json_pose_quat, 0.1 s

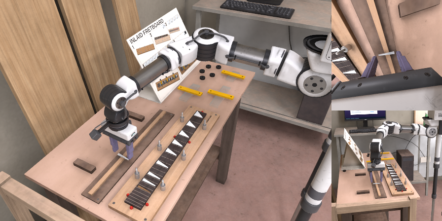R 697 417 41, 0 -1 -100, 100 4 0, 53. Base. Camera 175 887 753, 46 -64 -62, -82 -57 -2
{"arm": {"position": [0.697, 0.417, 0.041], "rotation": [0.002, 0.692, 0.722, -0.001], "gripper": 0.053}, "base": [0.000, 0.000, 0.000]}

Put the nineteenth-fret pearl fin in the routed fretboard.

{"arm": {"position": [0.696, 0.417, 0.034]}}
